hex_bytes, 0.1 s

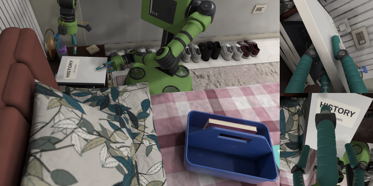R -318 699 793, -15 97 -19, -73 2 68, 85. L -190 865 803, -85 2 -53, 0 -100 -4, 22. Camera 1016, 4 80 60, 100 -5 0

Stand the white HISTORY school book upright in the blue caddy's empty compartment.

81A7FB79A8008008002AC801873802800800800FFF
